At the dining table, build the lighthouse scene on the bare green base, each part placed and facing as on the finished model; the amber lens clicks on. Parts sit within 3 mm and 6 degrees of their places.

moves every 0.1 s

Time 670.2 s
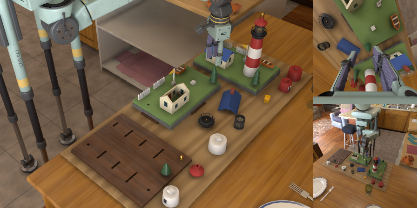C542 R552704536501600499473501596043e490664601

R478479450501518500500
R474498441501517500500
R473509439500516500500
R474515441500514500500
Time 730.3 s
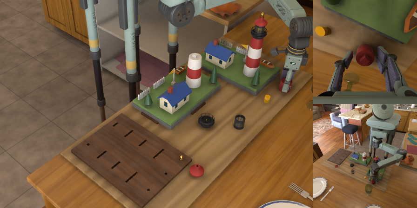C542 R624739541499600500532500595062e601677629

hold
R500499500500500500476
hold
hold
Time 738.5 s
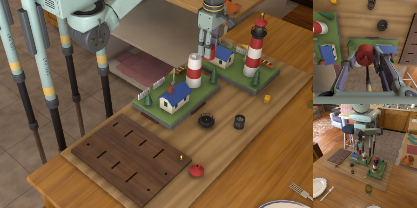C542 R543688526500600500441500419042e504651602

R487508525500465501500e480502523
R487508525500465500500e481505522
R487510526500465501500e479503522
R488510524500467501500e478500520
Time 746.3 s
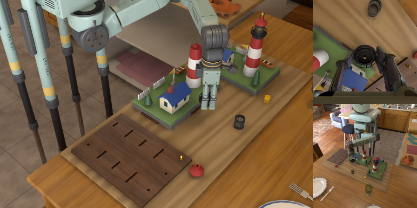C542 R543717499501600500499500400057e518661585

R495436524500494500500
R494441532500494501500
R493447540501494501500e475482526
R491455548501494501500e476495532
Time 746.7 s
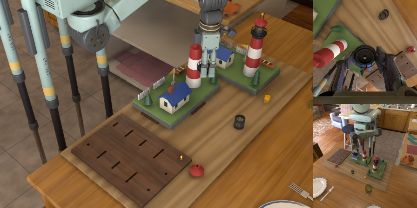C542 R540694513501600500508500400057e509651594

R490464555501494501500e473501536
R490475559500494501500
R490484558500494501500
R491498545501495501500
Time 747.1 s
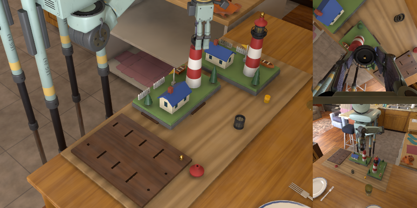C542 R536684536501600499516499401057e496652610

R495510529501497500500
R498511513
hold
hold
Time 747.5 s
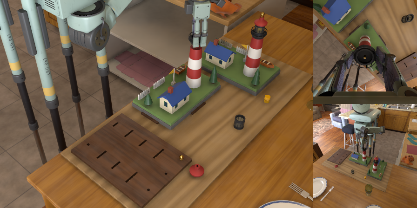C542 R535687541501600500517500402057e491654615

hold
R501501500
R501503500500500501500
R501505500
R500506500
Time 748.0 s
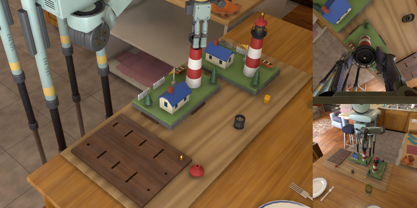C542 R535688541500600500517500402057e492655615

R500506500
R500505500
R500505500
R500505500
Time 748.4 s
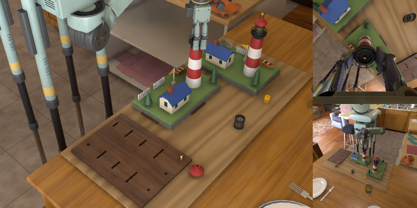C542 R535690541500600500517500402057e492656616

R500505500
R500504500
hold
hold
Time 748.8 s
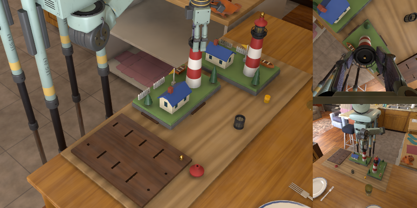C542 R535692541500600500517500402057e492656616

R500501500500500500512
hold
hold
hold
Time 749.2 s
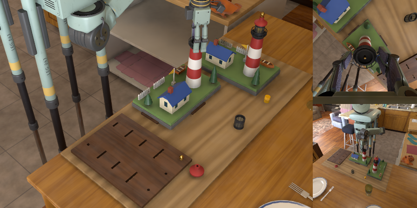C542 R535692541500600500517500402070e492656616

hold
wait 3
R500495500
R500489500
R501484500
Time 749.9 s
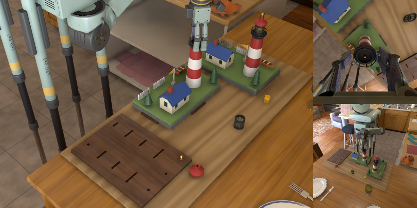C542 R535690541500600500517500402069e492655616

R503482500500500500496
R514482496
R529484492500500500491
R545496488
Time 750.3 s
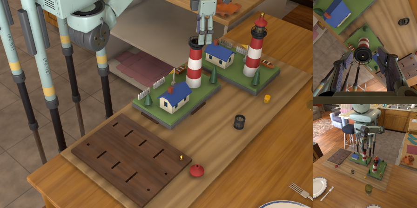C542 R541683540500600500517500402062e495652611

R555510486500500500490
R559521485
R560527485500499499491
R558530485
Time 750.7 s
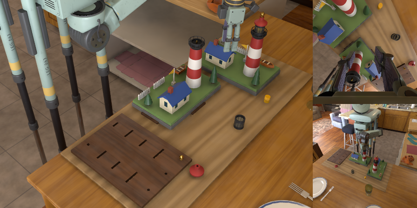C542 R564689534499600500518500402049e508654599

R556532485500499498493
R554538485
R551543487500500499495
R546549489500500499500
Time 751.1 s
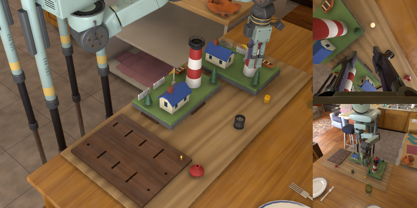C542 R586704528499600500519500402039e519662585

R539553490
R533557491
R528556493500499498497
R520545495
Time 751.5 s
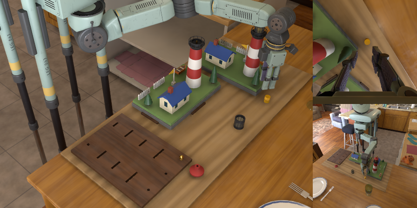C542 R600725525499600500519500402036e525673575

R514532497
R507516498
hold
R500501500
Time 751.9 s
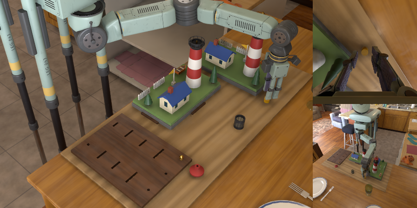C542 R603734524500600500520500402036e527678572

hold
R500501500
R500505500
R500509500
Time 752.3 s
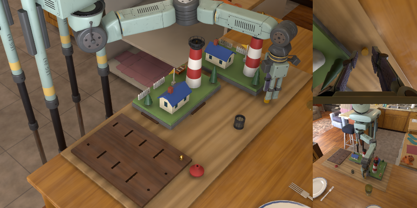C542 R603734524500600500520500402035e527678572

R500512500
R500511500
R500507500
hold
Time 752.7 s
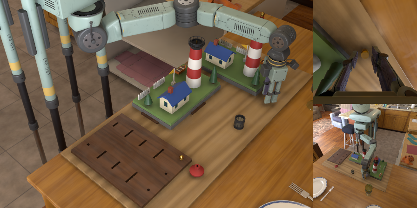C542 R603738524500600500520500402035e527680573

hold
R500500500500500500473
hold
hold
hold
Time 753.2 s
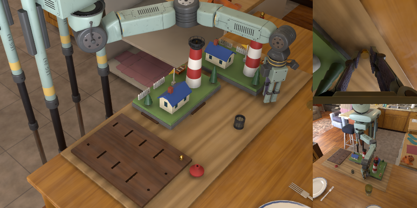C542 R603738524500600500520500402023e527680573

hold
hold
hold
hold
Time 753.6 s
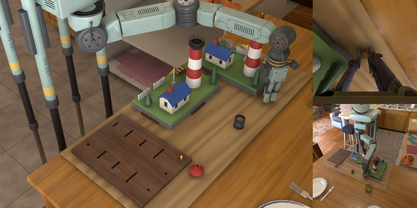C542 R603738524500600500520500402017e527680573

hold
hold
R500496500
R499491501
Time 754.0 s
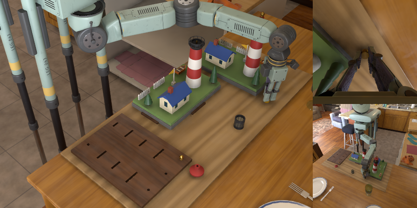C542 R603738524500600500520500402017e527680573

R491482503
R481473505
R471464507
R464459509e484480532
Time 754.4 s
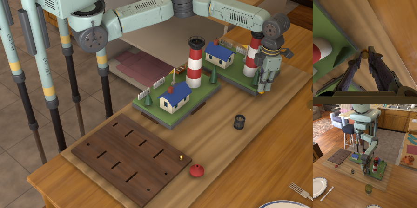C542 R597728525501600500520500402017e524674580

R459456511e482480533
R458457511
R457456511
R458457510
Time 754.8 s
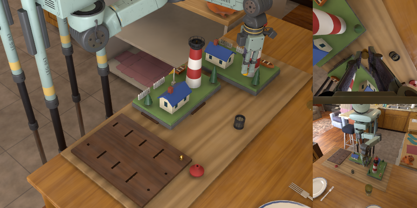C542 R578708530502600500520499402017e516665593

R458456511
R458456511
R458457511
R458457510
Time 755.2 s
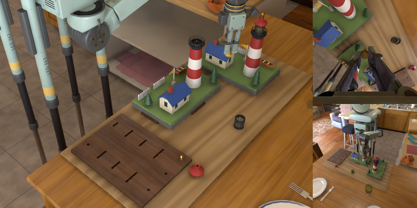C542 R561691535501600500520500402017e507656601

R456457511e479483514
R454460511e481490515
R453474512e480496518
R455489512
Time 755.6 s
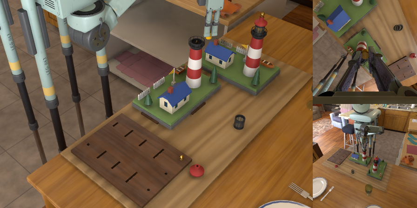C542 R542677539502600500520500402017e498651608

R466505509
R481514505
R493513502
hold
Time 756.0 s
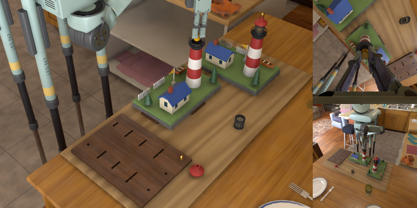C542 R535681541500600500520500402017e493653614

hold
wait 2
R501502500
R501503500
R501505500
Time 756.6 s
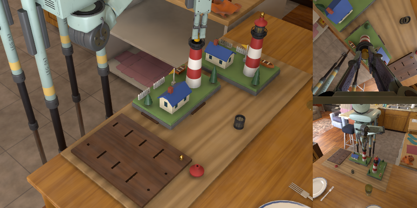C542 R535682541500600500520500402017e493654614

R500505500
R500505500
R500505500
R500505500
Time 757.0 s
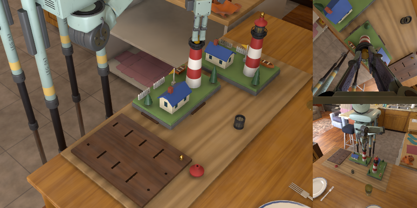C542 R535684541500600500520500402017e493655614

R500505500
R500503500
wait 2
R500503500
R500505500
R500507500
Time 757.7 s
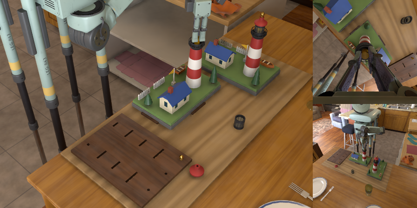C542 R535685541501600500520499402017e493655615

R500508500
R500509500
hold
hold
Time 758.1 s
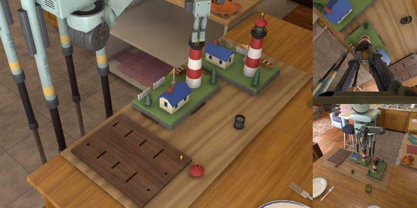C542 R535685541501600499520499402017e493655615

R500510500
R500511500
R501511500
hold
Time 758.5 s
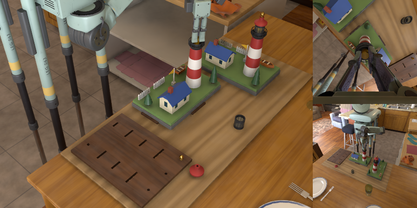C542 R535685541501600499520499402017e493655615

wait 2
R500505500
R500501500500500500512
hold
R500500500
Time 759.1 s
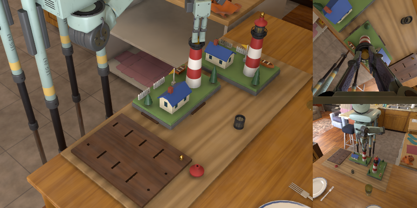C542 R535686541501600500520499402021e493655615

hold
hold
hold
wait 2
R500495500
